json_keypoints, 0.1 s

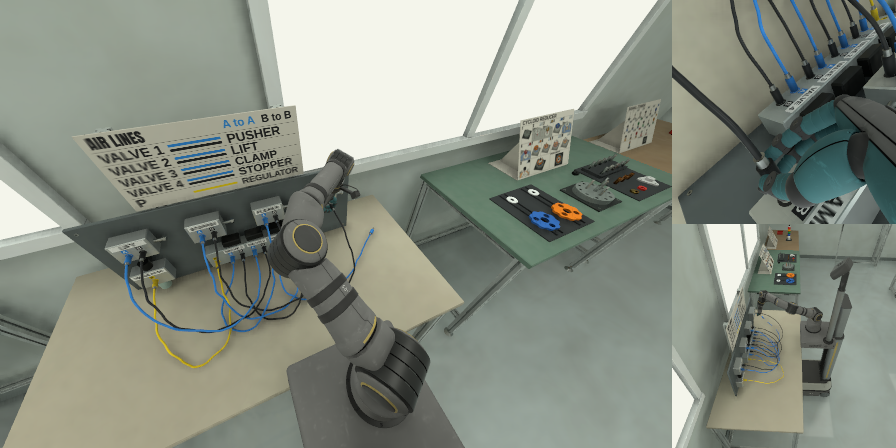R 576 -97 222, 34 -46 -82, 8 88 -47, 9, tips 12 28 105, 20 50 106, 5 50 105. Base. Camera 14 127 759, 64 -28 -72, -40 -92 0
{"arm": {"points": [534.4, -41.6, 319.7, 574.5, -109.8, 228.4, 576.8, -84.7, 215.0], "thumb": [11.6, 28.4, 104.8], "index": [19.9, 49.6, 105.8], "middle": [4.9, 49.6, 104.8]}, "base": [0.0, 0.0, 0.000]}

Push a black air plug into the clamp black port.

{"arm": {"points": [541.0, -41.6, 319.3, 581.8, -106.1, 226.1, 583.4, -88.5, 216.7], "thumb": [14.6, 45.5, 98.8], "index": [17.9, 38.9, 101.9], "middle": [4.6, 43.3, 102.0]}}
